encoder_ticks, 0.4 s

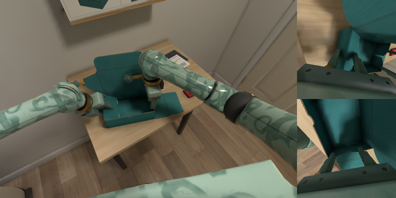R joints 50 17 -56 88 89 -126 6, 469 -88 78, 3 1 -100, 100 3 3, 70. L joints 55 41 -77 104 71 -66 87, 465 110 62, 29 -37 -88, 3 -92 39, 40. Torso joints 389. Base. Head -10 55. Camera 118 -13 595, 56 -10 -82, -18 -98 0
2618,2237,1406,3054,3063,617,2117,70,2678,2516,1168,3236,2855,1296,3039,40,389,0,0,2048,1929,2677

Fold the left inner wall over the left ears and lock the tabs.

2610,2236,1407,3054,3043,631,2107,70,2677,2434,1117,3241,2673,1111,3227,40,389,0,0,2048,1928,2677
